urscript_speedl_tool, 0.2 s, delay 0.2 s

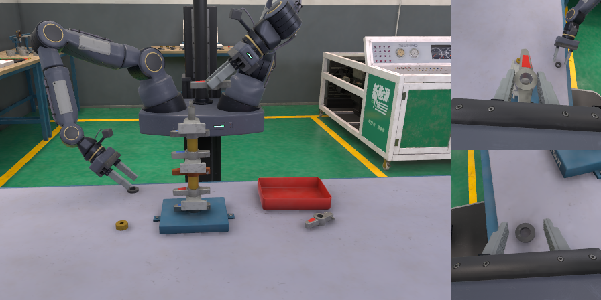R -298 510 1156, 76 64 -6, -9 0 -100, 55. L -31 168 983, -76 65 -8, -11 0 99, 33. Base. Camera 548, 0 33 94, 100 0 0

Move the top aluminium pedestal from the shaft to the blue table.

speedl(in_tool([0.199, 0.119, -0.035, 0.06, -0.01, -0.05]), a=5) # right
rq_move(66) # right
speedl(in_tool([-0.203, -0.034, 0.009, 0.04, 0.02, -0.04]), a=5) # left
rq_move(255) # left
set_base([0.000, 0.000, 0.00])
